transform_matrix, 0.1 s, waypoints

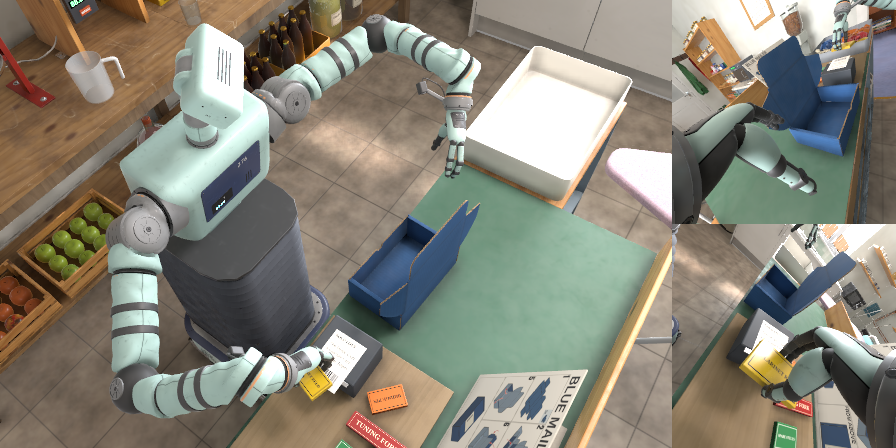R 521 -235 140, 1 1 -100, 29 96 1, 44, tips 12 10 105, 17 67 105, 4 67 106. L 474 327 194, -11 -35 -93, -77 62 -14, 81, tips 13 10 103, 18 -89 104, 4 -89 105. Base. Camera 842 -472 1175, -38 43 -82, 80 60 -6
right matrix: -0.956 0.294 0.005 0.521 0.294 0.956 0.012 -0.235 -0.001 0.013 -1.000 0.140; gripper: 0.044; thumb: 0.012 0.010 0.105; index: 0.017 0.067 0.105; middle: 0.004 0.067 0.106
left matrix: -0.625 -0.773 -0.110 0.474 -0.703 0.619 -0.351 0.327 0.339 -0.143 -0.930 0.194; gripper: 0.081; thumb: 0.013 0.010 0.103; index: 0.018 -0.089 0.104; middle: 0.004 -0.089 0.105
base: 0.000 0.000 0.000

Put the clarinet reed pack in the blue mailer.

right matrix: -0.781 0.624 0.011 0.497 0.624 0.781 0.014 -0.164 0.000 0.018 -1.000 0.140; gripper: 0.030; thumb: 0.014 0.032 0.101; index: 0.017 0.053 0.103; middle: 0.003 0.060 0.104
left matrix: -0.626 -0.772 -0.109 0.474 -0.703 0.619 -0.351 0.328 0.339 -0.143 -0.930 0.194; thumb: 0.013 0.010 0.104; middle: 0.004 -0.090 0.105
base: 0.000 -0.001 0.000
